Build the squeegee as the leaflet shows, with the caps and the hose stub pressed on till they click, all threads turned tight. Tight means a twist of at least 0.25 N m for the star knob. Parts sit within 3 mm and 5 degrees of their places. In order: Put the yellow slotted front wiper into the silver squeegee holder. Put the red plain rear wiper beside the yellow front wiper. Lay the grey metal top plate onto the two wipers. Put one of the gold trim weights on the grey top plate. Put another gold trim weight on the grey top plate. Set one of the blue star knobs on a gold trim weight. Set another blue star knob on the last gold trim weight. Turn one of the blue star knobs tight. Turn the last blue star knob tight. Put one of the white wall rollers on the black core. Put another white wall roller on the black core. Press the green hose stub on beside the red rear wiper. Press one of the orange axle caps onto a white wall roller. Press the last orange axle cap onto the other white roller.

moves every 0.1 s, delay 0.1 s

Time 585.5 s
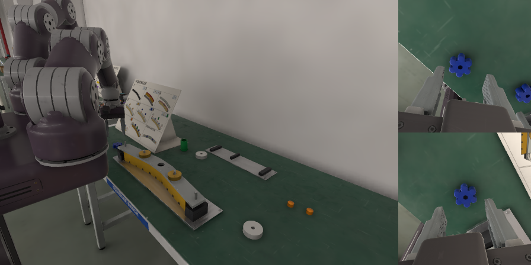C521 R408597483501600500596499527058e419501426 L373597501501600499599499484058e373474477

R500499499
hold
R500501499 L499501499
R500505499500501501500 L498505498500498500500
R501512499 L497511498500497500500
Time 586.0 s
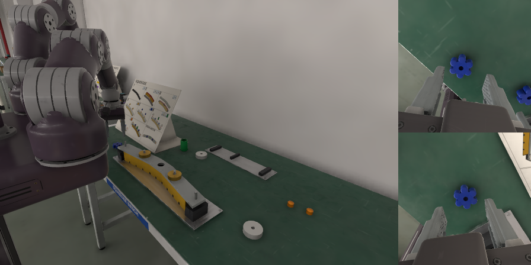C521 R408598483500600500596500527058e420502426 L373598500501600500599499485058e373475477

R501521499500502500500 L497521498500496501500
R501528499 L497528497500497501500
R501525499500501500500 L498525497500498500500
R501518499 L499517498
R500508499 L500507499
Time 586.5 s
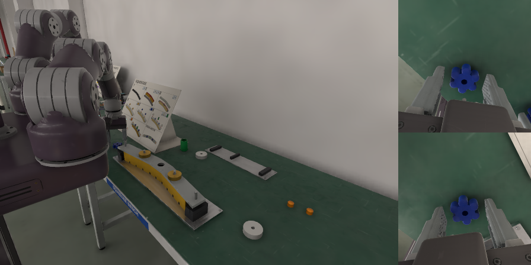C521 R408609484500600499597500525058e419511428 L372610500500600499599500490058e372484484

L500502498
hold
hold
R500499499501500500460 L500498499501500500460
R500499498500500500460 L500498499501500500460
